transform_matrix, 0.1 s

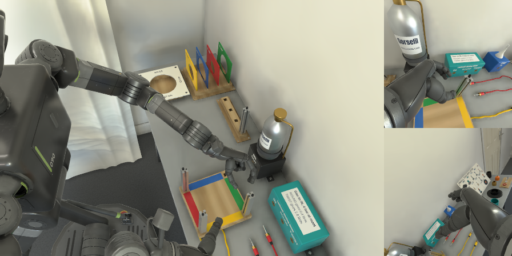R 500 -285 470, 67 57 -48, 66 -75 1, 96, tips 15 -12 123, 21 106 124, 4 106 125, -13 107 122, -28 104 102. L 584 11 147, 22 -64 -74, -93 -35 3, 39, tips 15 -20 124, 24 -74 125, 6 -74 125, -10 -41 62, -22 -40 56. Base. Camera 399 -489 1130, 2 59 -80, 100 -4 0
right matrix: 0.356 0.656 0.665 0.500 0.318 -0.754 0.574 -0.285 0.879 0.008 -0.477 0.470; gripper: 0.096; thumb: 0.015 -0.012 0.123; index: 0.021 0.106 0.124; middle: 0.004 0.106 0.125; ring: -0.013 0.107 0.122; little: -0.028 0.104 0.102
left matrix: 0.278 -0.935 0.222 0.584 -0.684 -0.355 -0.638 0.011 0.675 0.025 -0.737 0.147; gripper: 0.039; thumb: 0.015 -0.020 0.124; index: 0.024 -0.074 0.125; middle: 0.006 -0.074 0.125; ring: -0.010 -0.041 0.062; little: -0.022 -0.040 0.056
base: 0.000 0.000 0.000

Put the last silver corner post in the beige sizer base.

right matrix: 0.356 0.656 0.666 0.500 0.318 -0.755 0.574 -0.285 0.879 0.008 -0.477 0.470
left matrix: 0.268 -0.940 0.212 0.573 -0.688 -0.341 -0.640 0.055 0.674 0.026 -0.738 0.172; index: 0.023 -0.074 0.125; middle: 0.006 -0.073 0.125; ring: -0.010 -0.041 0.064; little: -0.022 -0.040 0.057
